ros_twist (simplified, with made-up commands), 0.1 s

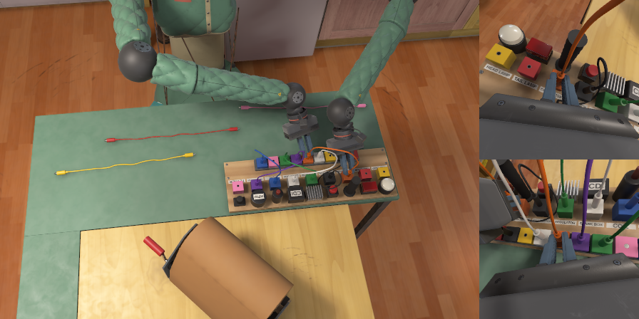R 796 340 65, 68 23 -70, 31 -95 -1, 12. L 875 467 65, 70 14 -70, 21 -98 1, 12. Base. Camera 1468 -5 1451, -43 7 -90, 11 99 2

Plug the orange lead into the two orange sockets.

right_twist: {linear: {x: 0.000, y: 0.000, z: 0.000}, angular: {x: 0.02, y: -0.03, z: -0.01}}
right_gripper: {position: 0.023}
left_twist: {linear: {x: 0.000, y: 0.000, z: 0.000}, angular: {x: 0.00, y: 0.00, z: 0.00}}
left_gripper: {position: 0.023}
cmd_vel: {linear: {x: 0.000, y: 0.000}, angular: {z: 0.00}}
